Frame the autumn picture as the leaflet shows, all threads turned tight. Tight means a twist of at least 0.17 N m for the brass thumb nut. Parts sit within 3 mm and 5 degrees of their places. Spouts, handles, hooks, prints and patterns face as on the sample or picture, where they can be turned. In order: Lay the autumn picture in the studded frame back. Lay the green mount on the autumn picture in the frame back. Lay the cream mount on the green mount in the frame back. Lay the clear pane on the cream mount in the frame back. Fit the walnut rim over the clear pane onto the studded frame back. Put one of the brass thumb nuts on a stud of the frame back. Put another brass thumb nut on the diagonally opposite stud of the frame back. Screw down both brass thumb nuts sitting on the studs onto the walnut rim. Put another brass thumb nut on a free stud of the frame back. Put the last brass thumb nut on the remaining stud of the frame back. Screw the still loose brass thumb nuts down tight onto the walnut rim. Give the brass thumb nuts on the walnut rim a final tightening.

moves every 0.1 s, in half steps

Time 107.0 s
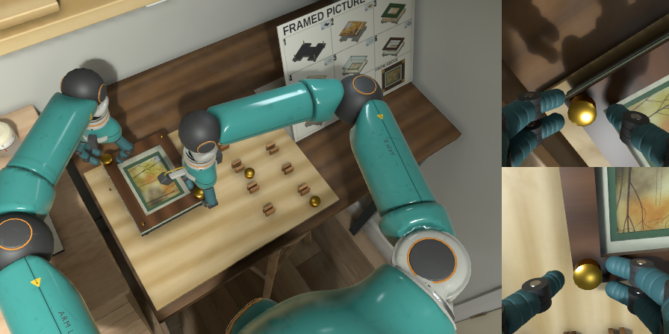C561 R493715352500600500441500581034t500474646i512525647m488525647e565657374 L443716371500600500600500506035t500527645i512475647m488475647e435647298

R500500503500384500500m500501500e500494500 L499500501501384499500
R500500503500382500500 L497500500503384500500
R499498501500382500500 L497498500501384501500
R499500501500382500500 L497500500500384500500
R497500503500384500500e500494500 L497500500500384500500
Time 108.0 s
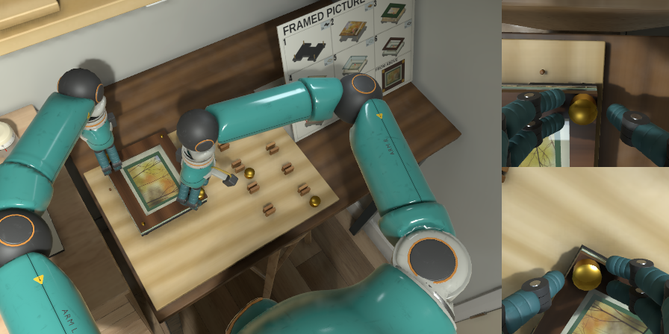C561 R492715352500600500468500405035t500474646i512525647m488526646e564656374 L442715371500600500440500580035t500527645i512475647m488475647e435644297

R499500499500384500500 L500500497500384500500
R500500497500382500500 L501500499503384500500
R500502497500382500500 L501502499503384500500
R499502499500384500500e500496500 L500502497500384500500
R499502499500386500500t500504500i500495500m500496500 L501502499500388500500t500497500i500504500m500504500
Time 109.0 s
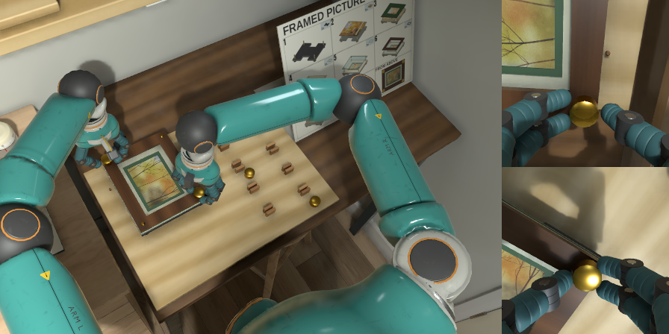C561 R492716352500600500593500462018t500481646i512518647m488516647e564656374 L442716370500600500416500445023t500521645i512481647m488481647e437640298

Rt500507497i500496498m500495498 L500500500t500497500i500503500m500503500
Rt500511496i500493497m500492497 Lt500501500i500501500m500501500
Lt500497499i500502499m500502499
R500498500500504500500t500507498i500495499m500496499 L500500500500504500500t500493497i500504498m500505498
R500498500500520500500m500496499 L500500500500520500500t500496499i500502499m500503499
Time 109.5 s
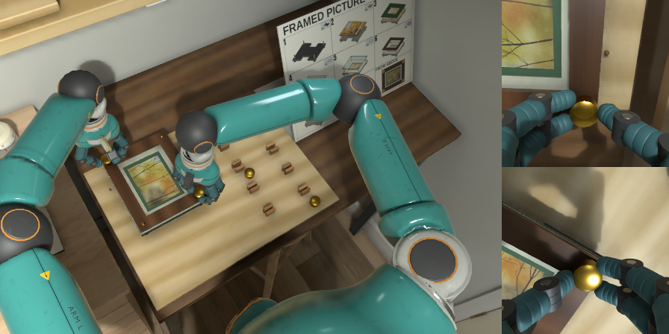C561 R492716352500600500591500459016t500483645i512517646m488515646e564656374 L442716370500600500414500449018t500518645i512484645m488483646e436640298

R500498500500540500500 L500500500500540500500m500503499
R500500500500572500500i500495498e500496500 L500500500500570500500t500496499i500502500m500504499
R501500501500596500500 L500500500499596501500t500494499i500503500m500505499
R501498501500606500500 L500500500499606501500t500494498i500504499
R501500501500610500500 L501500501499608499500t500493498m500505499
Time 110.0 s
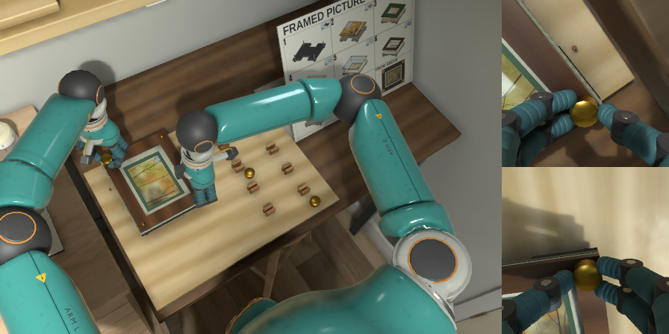C561 R492716352500600500537500407016t500483645i512517646m488515646e564656374 L442716371500600500403500523017t500518645i512485646m488483646e436642297

R500500500500610500500e500498500 L501500501499608499500i500504499m500506499
R500498500500610500500 L501500501499608501500
R501498501500610500500 L503500500499608501500t500492497m500506498
R501498501500612500500 L503500500499608499500i500505498
R501498499500612500500e500498500 L503500500499608499500t500490496m500506497e500502500
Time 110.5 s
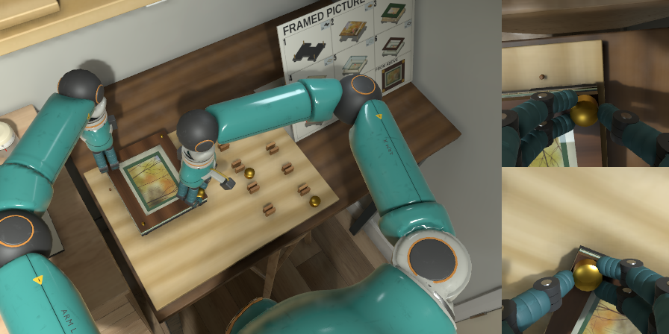C561 R492716352500600500439500421016t500483645i512517646m488515646e564657374 L442716371500600500467500594016t500518645i512486646m488484646e435645297

R501498499500610500500 L503500500500608500500i500506498m500507497
R501498499500610500500 L503500500499608501500
R500500500500610500500 L501500499497608500500m500507498
R500498500500610500500e501496501 L503500497497610500500
R501498499500606500500 L503500497499604499500
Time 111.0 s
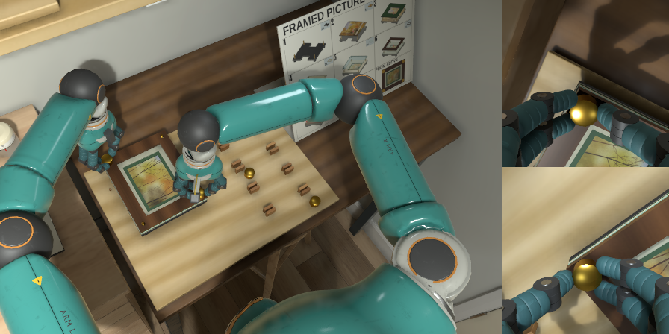C561 R493716352500600500401500510016t500482646i512517646m488515646e564657374 L442716371500600500562500578016t500518645i512485646m488484646e435646297

R499498499500584500500t500509496i500494498m500495498 L503500497499582499500
R500498500500558500500t500510496i500493498m500494498 L501500499499558499500
R500498500501530501500i500494498m500495498 L501500499500530500500
R500498500501510501500m500494498
R499498501500502500500m500495498 L500500497
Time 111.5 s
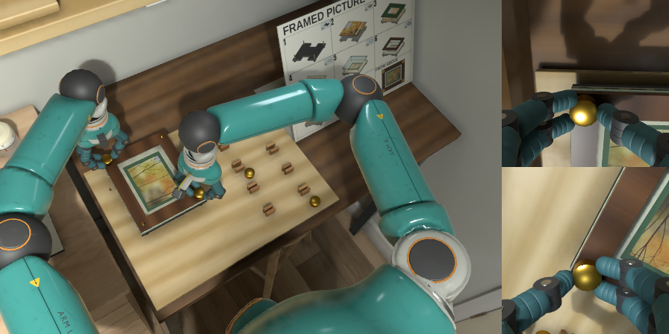C561 R493716352500600500411500546016t500483645i512517646m488514646e565657374 L442716371500600500586500551016t500518645i512485646m488484646e434647297

Rm500494498
Rt500511496i500493498
Rt500514494i500491497m500492497 Lt500488496i500509497m500509497
Rt500522489i500485494m500486494 Lt500480491i500515494m500516494
Rt500526486i500481492m500482492 L500500497499500501500t500475488i500519492m500520492
R499500499500502500500t500527486m500482492 L501502499500502500500i500519491m500521491
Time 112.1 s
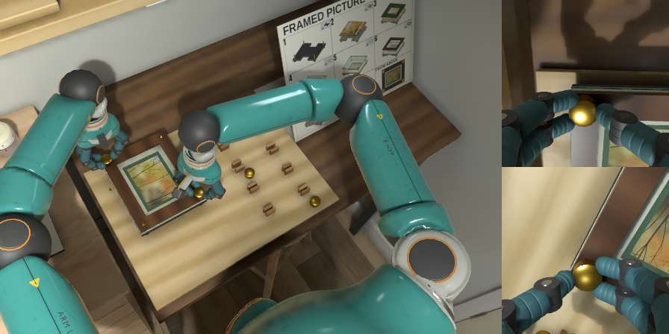C561 R493716352500600500411500546014t500484645i512516646m488513646e565657374 L442716371500600500586500551014t500517645i512486646m488484646e434647297

Rt500526487i500480492 Lt500475488
Lt500476488i500519491
R499500501500502500500 L501502499499502499500
R499500501500512500500 L501502499499512499500
R499498501500526500500 L501502499499524501500
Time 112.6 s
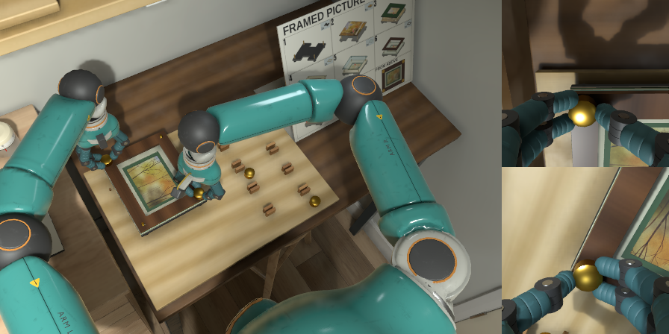C561 R493716352500600500413501550013t500484644i512516646m488513646e564657374 L442716371500600500588500547014t500516644i512486645m488484646e434647297

R499498501501544501500 L501502499499542501500
R499500501501558501500 L501502499500558500500
R499498501500564500500 L501502499499564499500
R497498500500566500500e499494499 L501502499499566499500
R497500500500566500500 L501502499500566500500
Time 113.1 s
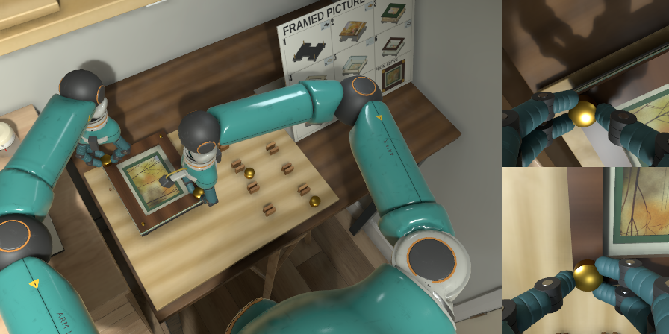C561 R493716352500600500448500586013t500484644i512516646m488513646e565657374 L442716371500600500600500498014t500516644i512486645m488484646e434648297

R499498499500568500500 L501502499500566500500
R500500500500566500500 L501502499497566500500
R499500501500566500500 L501502499497566500500
R499498501500566500500 L501502499500566500500
R499498501500566500500 L500502497500566500500
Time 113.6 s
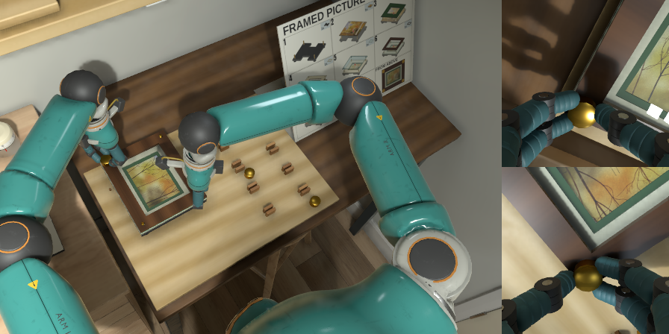C561 R492716351499600500507500600013t500484645i512516646m488513646e565658374 L442716371500600500581500441013t500515644i512487645m488483647e434649297

R499498501500568500500e497494500 L499500499500566500500m500523490
R499498501501564499500 L499500499497562500500
R500498503501554499500 L499500499499552501500
R501500501500540500500 L500500500500538500500
R501500501499528499500 L500500500500526500500
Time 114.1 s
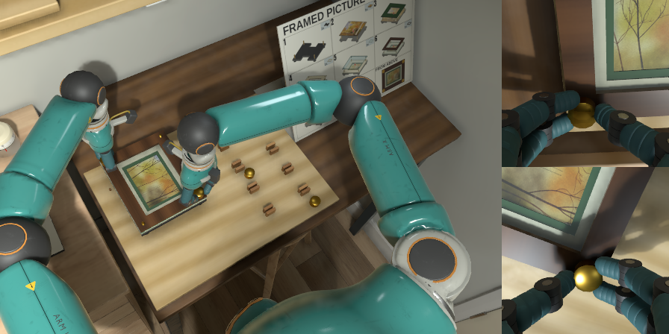C561 R492716351499600501555500584014t500484645i512516646m488514646e564658374 L442716371500600500542500409013t500515644i512487645m488484647e433650297

R500500500499518499500 L500500500500518500500
R501500499500512500500 L499500499500512500500
R503500500500508500500 L500500500500508500500
L500500500500506500500
hold
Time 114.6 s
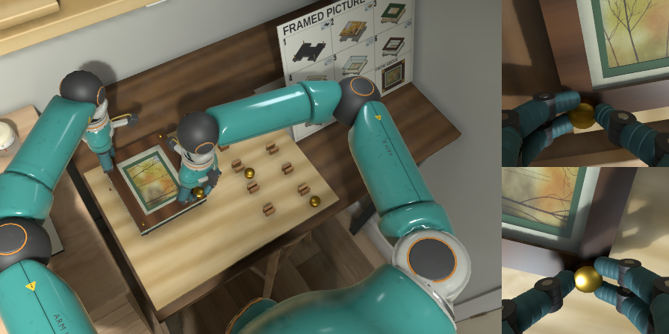C561 R492716352500600500563500578013t500484645i512515646m488514646e564658374 L442716370500600500532500405013t500516644i512488645m488484647e433650297

hold
R503498500499506499500 L500500500500506500500
R503498500499514499500 L500500500500514500500
R501500499500522500500 L499500499500524500500
R501500499500528500500t500525487m500480491 L499500499501532501500t500477489i500516493m500523489
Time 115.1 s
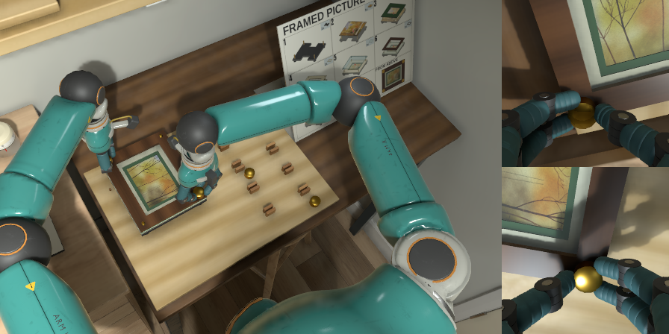C561 R492716352500600500570500571013t500484645i512515646m488514646e564658374 L442716370500600500523500403013t500515644i512488645m488484647e433650297

R501498499500526500500 L499500499500530500500
R503498500500520500500 L499500499500522500500
R503500500500512500500 L499500499500514500500
R501500501500508500500 L499500499500510500500
R501500501499506499500
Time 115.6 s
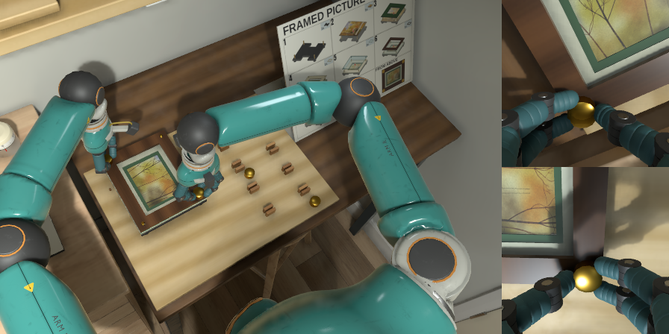C561 R492716351499600500580500560014t500484645i512515646m488514646e564658374 L442716370501600500505500400013t500515644i512486645m488484647e433650296

L500500500501504501500t500478489i500519492
R501500501500504500500
hold
L500500500500502500500
hold
hold
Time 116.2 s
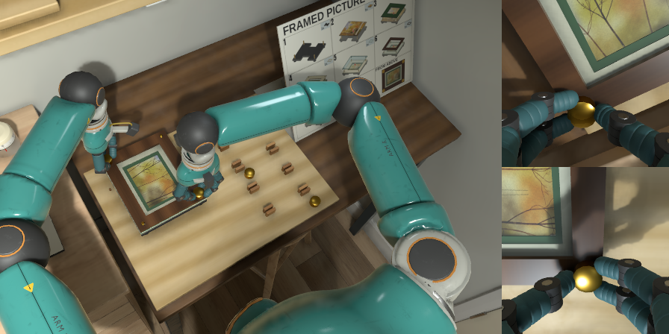C561 R492716351500600500581500558014t500484645i512515646m488514646e564658374 L442716370500600500503500400013t500515644i512486645m488484646e433650296

R501498501500500500500t500519491i500486494m500485494 L500500500500500500500t500483492i500514494m500518492
Rt500507497i500495498m500495498 L500500500500498500500t500494498i500505498m500506498
R501498501500496500500t500499500i500501500m500501500 L500498500500496500500t500501500i500499500m500499500
R501496501500494500500t500498500i500502500m500502500 L500496500500494500500t500502500i500498500m500498500
R501486501500496500500t500498500i500503500m500504500 L500488500t500503500i500497500m500497500
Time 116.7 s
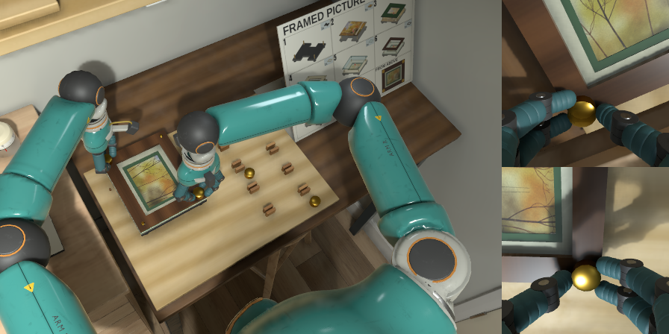C561 R492715352500600500579500561019t500481645i512518646m488516646e564658374 L442716370500600500507500400018t500518644i512484646m488481647e433650296

R506476500500492500500t500497500i500504500m500505500 L506478500501494501500t500504500i500496500m500497500e501478501
R525468500500466500500t500493500i500507500m500509500 L523466500501468501500t500508500i500491500m500493499
R548468500500436500500e544474507 L542464500500436500500t500506501i500492501
R576482503500414500500i500505500 L569478502500414500500t500505501m500496500
R596500506500402500500 L589494502500404500500
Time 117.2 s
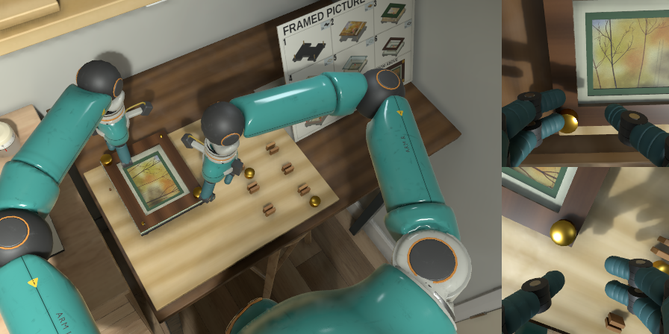C561 R505709352499600500538500592034t500474645i512525646m488525646e574653375 L454709370500600500554500416034t500525645i512475646m488474647e435644298

R606508505499396499500 L598504502503398500500
R605506503499394499500 L596502503503394500500
R605508503500394500500 L595504502501394499500
R606508505500394500500e612480474 L595504502501394499500
R605508506500392497500e612468465 L592504502500394500500
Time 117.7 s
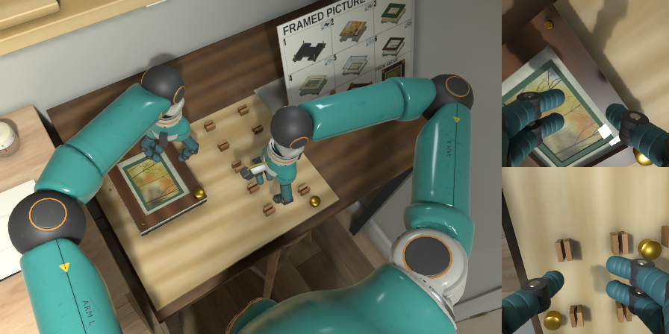C561 R534711354499600500444500583035t500473645i512526646m488525646e604651372 L480710371500600500600500498034t500526645i512475647m488474647e446642303

R602506506500394497500 L589502502501396501500
R595506505500396500500 L586502502503396500500
R585508503499396499500 L581506499501396499500
R574508503499396499500 L576502503503396500500
R554514503500392500500 L576502503503394500500e558486513
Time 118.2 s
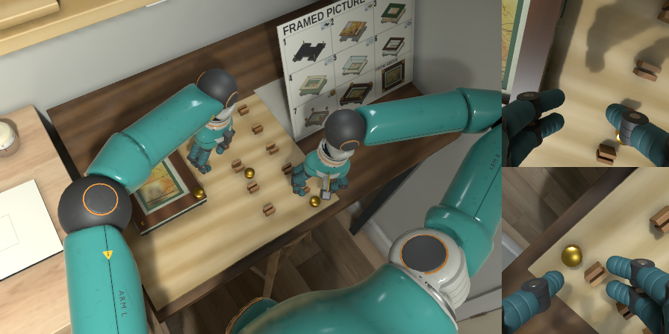C561 R557713355500600500400500500035t500473645i512526646m488525646e629642358 L502711371500600500558500581034t500526645i512475647m488474647e460640309

R533520502500392500500 L578502502501390499500
R516518501501404499500 L572502502501388499500
R503512503501424499500 L564502502503388500500
R500506500499458499500 L551506500503388500500
L538512502501386499500
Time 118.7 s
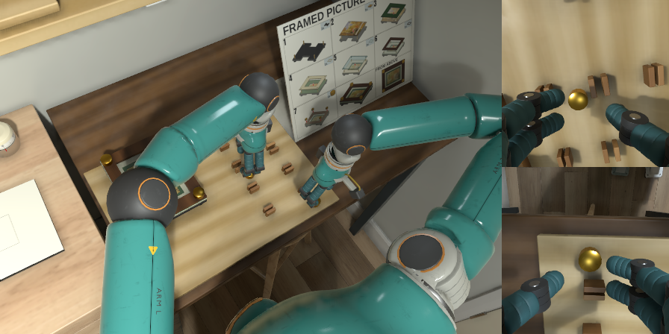C561 R560717355500600500421500439035t500473645i512526646m488525646e633641355 L519712371500600500459500591034t500526645i512475647m488474647e476638311

L524518502501388499500
L514522500501388499500
L506518500503388500500
L500512500503388500500
L500506500501388499500
